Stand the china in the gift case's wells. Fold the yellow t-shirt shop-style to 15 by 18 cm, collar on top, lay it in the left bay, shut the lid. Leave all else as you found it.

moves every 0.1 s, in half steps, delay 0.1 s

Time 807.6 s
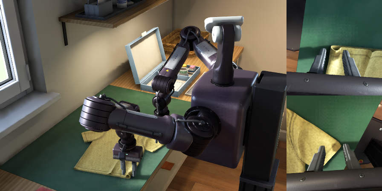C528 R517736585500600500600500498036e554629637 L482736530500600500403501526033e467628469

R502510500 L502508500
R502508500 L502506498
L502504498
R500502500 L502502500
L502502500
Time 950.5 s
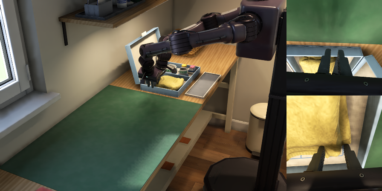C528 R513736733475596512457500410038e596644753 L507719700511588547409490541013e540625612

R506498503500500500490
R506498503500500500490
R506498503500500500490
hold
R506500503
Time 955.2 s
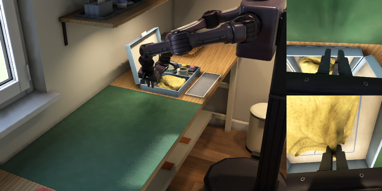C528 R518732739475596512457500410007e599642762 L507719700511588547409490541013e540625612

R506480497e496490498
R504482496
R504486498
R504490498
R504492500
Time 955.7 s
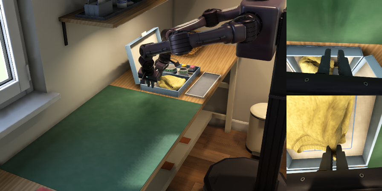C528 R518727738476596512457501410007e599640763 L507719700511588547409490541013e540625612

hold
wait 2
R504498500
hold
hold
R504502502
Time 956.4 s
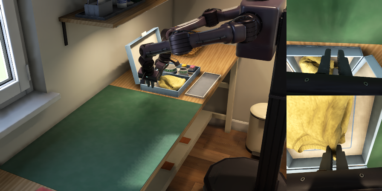C528 R518727738476596512457501410007e599640763 L507719700511588547409490541013e540625612

R502504502
R502508504
R500512502
R500516504
R500518504
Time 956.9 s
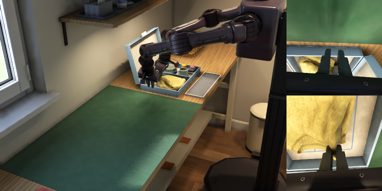C528 R518729738476596512457501410007e599641763 L507719700511588547409490541013e540625612

R502516504
R502514502
R502512502
R502508502
R502504502
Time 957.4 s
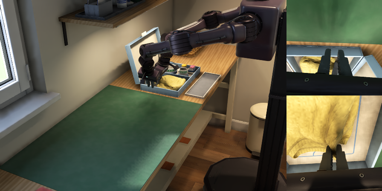C528 R517734739476596512457501410007e599643761 L507719700511588547409490541013e540625612

R502502500
hold
R504500502
hold
hold
hold
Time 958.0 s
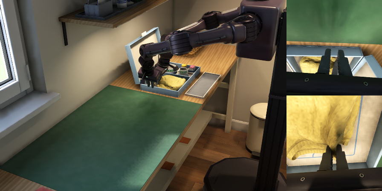C528 R517735739476596512457501410007e599643760 L507719700511588547409490541013e540625612

R504498500500500500517
hold
hold
hold
hold
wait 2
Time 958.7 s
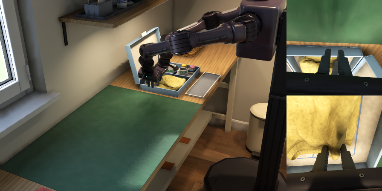C528 R517735739476596512457501410024e599643760 L507719700511588547409490541013e540625612

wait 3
R504496502498500502497
hold
R504498502500500500500
R502498500500500500509
hold
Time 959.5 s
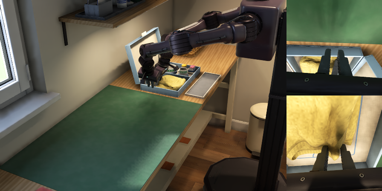C528 R517735739475596512457500410021e599643761 L507719700511588547409490541013e540625612

hold
R504496502500500500497
R504494500
R502494498500500500496
R502494496500500500504
R501494494
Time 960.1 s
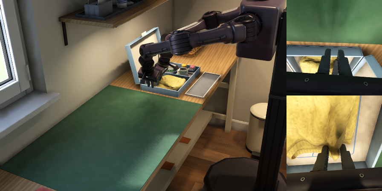C528 R517734739475596512457500410020e599643761 L507719700511588547409490541013e540625612

R499496492
R497498490
R497498488
R499498490
R499498490
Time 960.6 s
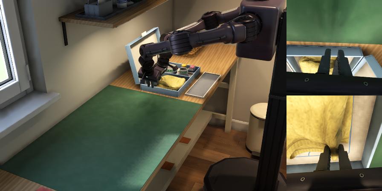C528 R515733736475596512457500410015e597643758 L507719700511588547409490541013e540625612

R499498490
R497498490
R499498492500500500497
R501498494500500500509
hold
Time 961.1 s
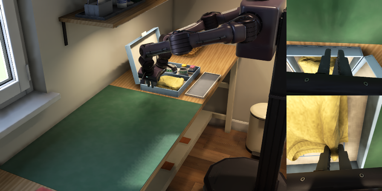C528 R514733733475596512457500410015e596643755 L507719700511588547409490541013e540625612

hold
hold
hold
hold
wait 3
R502498500500500500503
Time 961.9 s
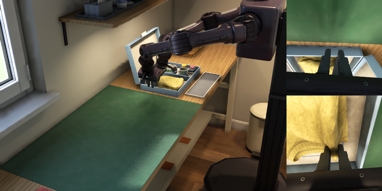C528 R514733733475596512457500410014e596643754 L507719700511588547409490541013e540625612

R502498500500500500508
R502496498
R502496498500500502516
R502496496
R504498498500500500514
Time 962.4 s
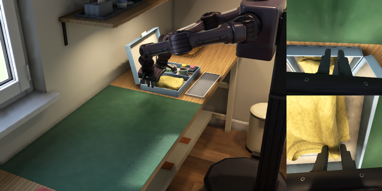C528 R513733732475596512457500410030e596643754 L507719700511588547409490541013e540625612

R504496496
R502494496500500500505
R504488498
R506484497
R506478497
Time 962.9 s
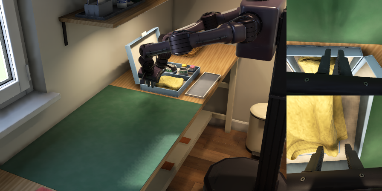C528 R513732731475596512457500410042e595643753 L507719700511588547409490541013e540625612

R508474499500500500504
R508472503
R511468507500500502504
R512462515503500506500e507482529
R515458526505500509506e513478543
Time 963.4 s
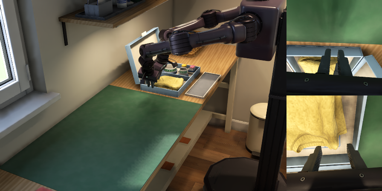C528 R515724732474596513457500410050e596640757 L507719700511588547409490541013e540625612

R518454536505500511500e520482552
R521450544506500513506
R520446552508500515500
R521448558508500517506
R521448564508500519500
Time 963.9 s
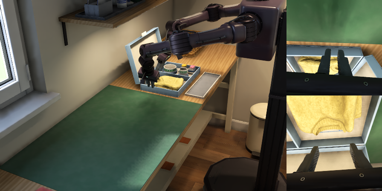C528 R519711743462591518457500410068e603635773 L507719700511588547409490541013e540625612

R520448570510500521506
R520450574510500521500
R520450572510500521504e558478552
R517454562510500519500e551476543
R514464551508500515500
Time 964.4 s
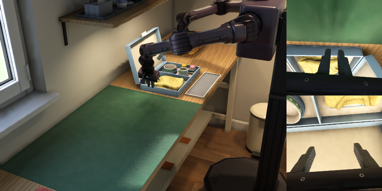C528 R524697763445579526457500410078e619630790 L507719700511588547409490541013e540625612

R510476535505500509500
R506484521503500506500
R505492508
R502496500500500502500
R502498500
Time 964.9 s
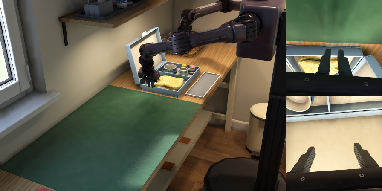C528 R525693770440575529457500410078e627627796 L507719700511588547409490541013e540625612

hold
R504500498
R501504492500500498500
R498512482497500494495
R492520467495500491500
R491528455492500487488
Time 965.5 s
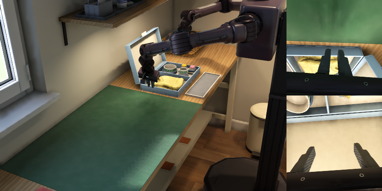C528 R525694768441576528457500410078e625628795 L507719700511588547409490541013e540625612

R488536443492500483500
R487540437492500481481e438512449
R486542431490500481500e437510441
R484542433490502481493
R487544439492500481500
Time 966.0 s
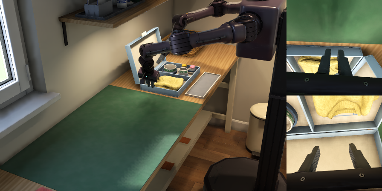C528 R521705752454586522457500410059e611631783 L507719700511588547409490541013e540625612

R490542445492500483495
R491542453492500485500
R492540463492500487497
R495538470495500491500
R495536476495500492500
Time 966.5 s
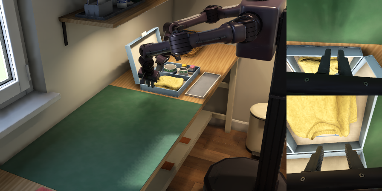C528 R517717738469594515457500410044e600637767 L507719700511588547409490541013e540625612

R496532482495500494500
R498526486497500494497
R499516490
R499508494
R504504500498500500500
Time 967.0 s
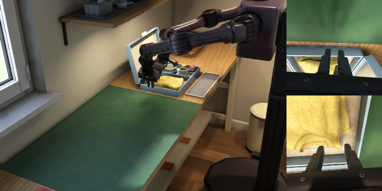C528 R515725733475596513457501410041e596640758 L507719700511588547409490541013e540625612

hold
R504498502500500500500
hold
hold
R502500502
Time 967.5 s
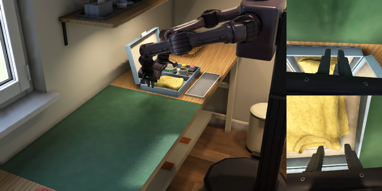C528 R515726733475596512457500410041e596640758 L507719700511588547409490541013e540625612

R500504502500500500497
R500510502
R498514502
R496518502
R494520503500500500497
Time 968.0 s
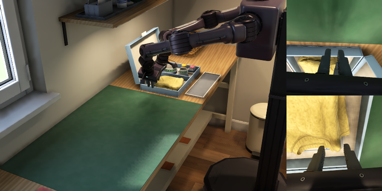C528 R514728733475596512457500410038e596641756 L507719700511588547409490541013e540625612

R494518503
R496516504
R500510502
R502506502
hold
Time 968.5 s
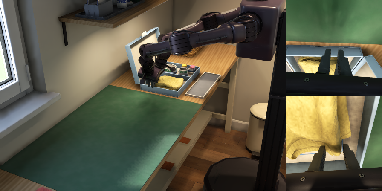C528 R512733733476596512457501410035e595643752 L507719700511588547409490541013e540625612

hold
hold
R504498502500500500491
hold
hold
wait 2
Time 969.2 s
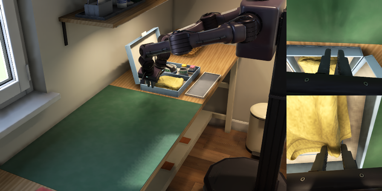C528 R512734734476596512457501410026e595643752 L507719700511588547409490541013e540625612

hold
R504498500500500502490
R504498500500500502490
R504498502
hold
R504498502500500500494
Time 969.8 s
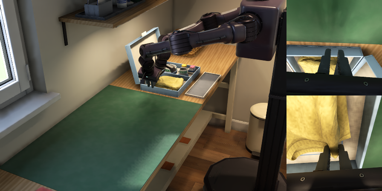C528 R512734733475596512457500410016e595643752 L507719700511588547409490541013e540625612

hold
R504496500500500500497
hold
hold
hold
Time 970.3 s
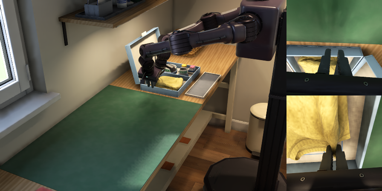C528 R512734733475596513457501410006e595643752 L507719700511588547409490541013e540625612

hold
R504498502498500500490
hold
R504498502500500500500
hold
R504498500
